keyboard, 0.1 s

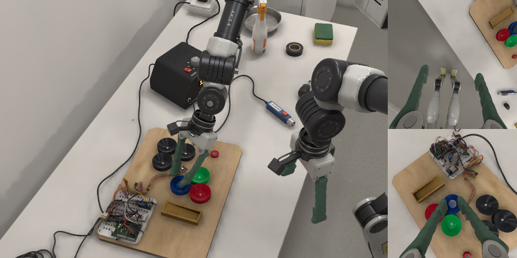R -67 1110 866, -36 87 -33, -67 0 74, 28. L 217 929 668, 0 100 0, -37 0 93, 124. Camera 1169, -2 73 68, 100 3 0

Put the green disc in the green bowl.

R> d5 r4 w18 q1 z12
